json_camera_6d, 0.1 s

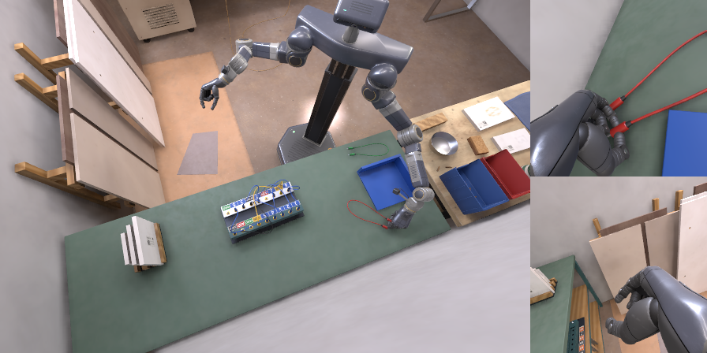R -270 -332 1142, -18 92 34, -97 -22 7, 14, tips 15 26 124, 15 67 126, 7 43 74, -10 40 66, -21 39 59. L 661 240 1281, -2 35 94, 51 -80 31, 0, tips 18 -35 105, 19 -57 107, 7 -43 70, -10 -40 63, -21 -39 56. Base. Camera 2131, 1 -35 -94
{"right": {"position": [-0.270, -0.332, 1.142], "rotation": [-0.141, 0.320, -0.937, -0.973, -0.218, 0.072], "gripper": 0.014, "thumb": [0.015, 0.026, 0.124], "index": [0.015, 0.067, 0.126], "middle": [0.007, 0.043, 0.074], "ring": [-0.010, 0.040, 0.066], "little": [-0.021, 0.039, 0.059]}, "left": {"position": [0.661, 0.240, 1.281], "rotation": [-0.862, -0.479, 0.164, 0.506, -0.805, 0.310], "gripper": 0.000, "thumb": [0.018, -0.035, 0.105], "index": [0.019, -0.057, 0.107], "middle": [0.007, -0.043, 0.070], "ring": [-0.010, -0.040, 0.063], "little": [-0.021, -0.039, 0.056]}, "base": [0.000, 0.000, 0.000]}

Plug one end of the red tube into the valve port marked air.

{"right": {"position": [-0.269, -0.332, 1.142], "rotation": [-0.140, 0.320, -0.937, -0.973, -0.218, 0.071], "gripper": 0.015, "thumb": [0.015, 0.026, 0.125], "index": [0.015, 0.068, 0.126], "middle": [0.006, 0.043, 0.074], "ring": [-0.010, 0.041, 0.065], "little": [-0.021, 0.039, 0.059]}, "left": {"position": [0.661, 0.236, 1.273], "rotation": [-0.871, -0.470, 0.145, 0.491, -0.816, 0.305], "gripper": 0.000, "thumb": [0.020, -0.049, 0.097], "index": [0.021, -0.042, 0.099], "middle": [0.007, -0.043, 0.068], "ring": [-0.010, -0.040, 0.060], "little": [-0.020, -0.040, 0.054]}, "base": [0.000, 0.000, 0.000]}
